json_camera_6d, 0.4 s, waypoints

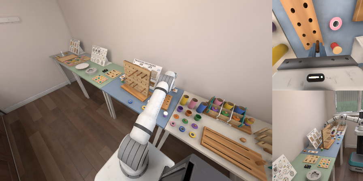R 352 24 1032, -1 74 67, -74 -45 49, 11. Base. Head -51 42. Camera 790, 0 -74 -67
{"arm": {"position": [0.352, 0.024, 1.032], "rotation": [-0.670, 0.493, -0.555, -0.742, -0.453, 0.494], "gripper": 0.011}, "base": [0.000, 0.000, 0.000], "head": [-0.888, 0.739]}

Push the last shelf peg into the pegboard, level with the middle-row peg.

{"arm": {"position": [0.340, -0.010, 0.990], "rotation": [-0.673, 0.513, -0.533, -0.739, -0.452, 0.500], "gripper": 0.000}, "base": [0.000, 0.000, 0.000], "head": [-0.888, 0.739]}
